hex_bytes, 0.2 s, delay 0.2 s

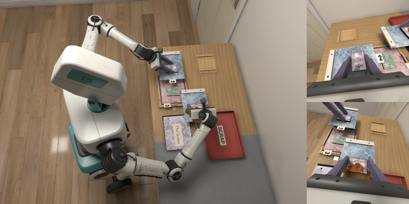R 263 1305 587, -7 76 64, 100 1 9, 79. L 126 1299 841, 69 72 6, 8 0 -100, 55. Base. Camera 2193, 1 91 42, 100 -1 0

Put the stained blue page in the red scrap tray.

69696D6DB7FA805814763801A41803800800800A63800800800
